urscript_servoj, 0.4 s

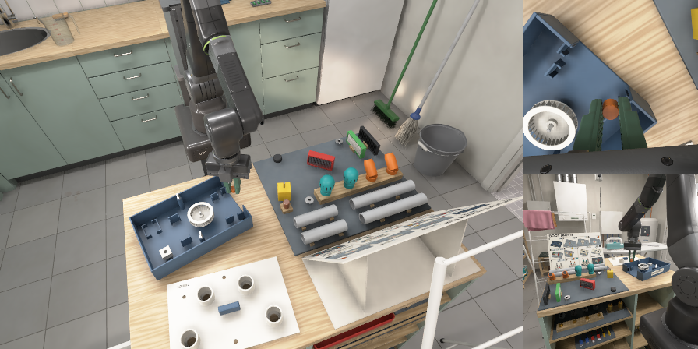R joints -5 31 93 0 56 34, 513 -28 113, 0 0 -100, 48 88 0, 15. Torso joints 467. Base. Camera 1084 -108 800, -64 19 -74, 33 94 -5
servoj([-0.0833, 0.5420, 1.6300, -0.0006, 0.9694, 0.5871])
rq_move(220)
set_torso([0.467])
set_base([0.000, 0.000, 0.0000])

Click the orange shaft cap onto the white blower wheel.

servoj([0.0184, 0.5526, 1.6147, -0.0009, 0.9677, 0.1845])
rq_move(255)
set_base([0.000, 0.000, -0.0003])
